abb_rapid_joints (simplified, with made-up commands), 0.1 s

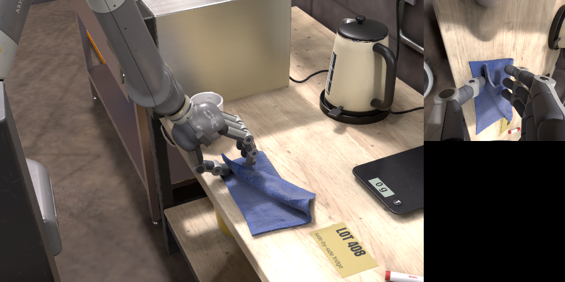R joints 56 29 -9 135 39 -21 -3, 218 -489 945, 1 -57 -82, 0 -82 57, 38, tips 0 -32 176, 30 30 178, 0 30 178, -30 30 178. Torso joints 831. Camera -773 -164 1729, 79 -22 -58, -31 -95 -5
MoveAbsJ [55.9,28.7,-9.5,135.5,39.4,-21.5,-3.3], v10, fine, tool0;
g_MoveTo 38.4;
Set_thumb [0.0,-32.1,175.7];
Set_index [30.3,29.7,178.2];
Set_middle [0.0,29.7,178.1];
Set_ring [-30.3,30.2,178.0];
Set_torso [830.7];

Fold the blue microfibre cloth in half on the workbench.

MoveAbsJ [55.3,28.5,-10.0,135.5,39.8,-20.5,-4.0], v30, fine, tool0;
g_MoveTo 39.0;
Set_thumb [0.0,-32.3,175.7];
Set_index [30.3,29.8,178.2];
Set_middle [0.0,30.1,178.2];
Set_ring [-30.3,29.5,178.0];
